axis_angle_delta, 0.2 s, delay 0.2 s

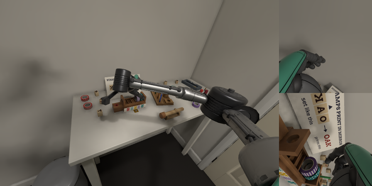R 589 -250 91, 3 -71 -71, 100 -2 6, 41, tips 15 9 125, 15 86 126, 6 44 71, -10 40 61, -22 40 57. L 455 80 413, 54 -78 -31, -80 -60 9, 96, tips 15 12 123, 21 -106 124, 4 -106 125, -13 -107 122, -28 -104 102. Base. Head -25 21. Camera 198 -39 386, 73 -40 -55, -41 -91 11

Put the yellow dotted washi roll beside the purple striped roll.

right position: -4.6 -6.9 2.0; rotation: 0.40 -0.64 -0.65 21.9; gripper: 4.2; thumb: 0.0 0.0 0.0; index: 0.0 0.0 0.0; middle: 0.0 0.0 0.3; ring: 0.0 0.0 0.3; little: 0.0 0.0 0.2
left position: 0.0 0.0 0.0
base: 0.0 0.0 0.0
head: -0.1 -0.1
